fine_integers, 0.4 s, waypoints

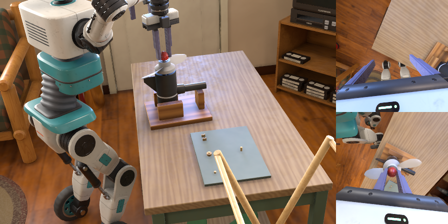R 253 -369 269, 0 0 -100, 97 -26 0, 33. L 441 -11 280, 0 0 -100, 0 -100 0, 128. Base. Camera -700 -1515 924, 54 66 -52, 74 -67 -8
25252,-36855,26888,24933,19080,-13,3259,44072,-1117,27959,31412,38,10,12800,0,0,0

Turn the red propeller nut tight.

25241,-36798,26858,27848,14501,-21,4258,44060,-1072,27971,31407,38,8,12800,-9,5,1
